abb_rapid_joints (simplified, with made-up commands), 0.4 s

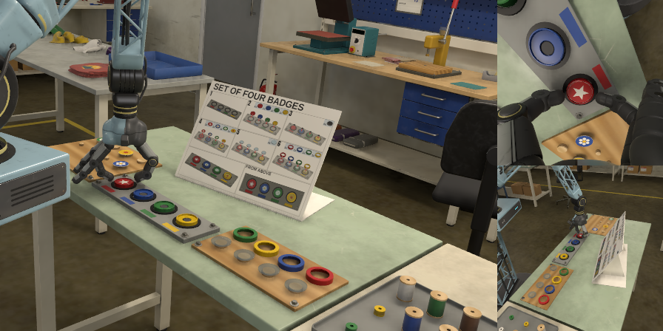R joints 1 48 21 112 -36 27 -81, 641 162 22, 0 0 -100, -60 80 0, 51, tips 0 -38 161, 30 119 162, 0 36 163, -30 124 158. Torso joints 606. Camera -482 -787 615, 83 43 -34, 49 -87 9
MoveAbsJ [1.0,47.7,20.8,112.0,-35.8,26.7,-81.1], v10, fine, tool0;
g_MoveTo 51.4;
Set_thumb [0.0,-38.2,160.9];
Set_index [30.3,118.9,162.0];
Set_middle [0.0,36.5,163.1];
Set_ring [-30.3,123.6,157.7];
Set_torso [606.3];

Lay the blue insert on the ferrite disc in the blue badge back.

MoveAbsJ [1.4,46.9,21.4,112.1,-35.3,27.5,-81.4], v30, fine, tool0;
g_MoveTo 49.2;
Set_thumb [0.0,-37.2,157.7];
Set_index [30.3,124.5,157.3];
Set_middle [0.0,34.5,160.1];
Set_ring [-30.3,124.3,156.8];
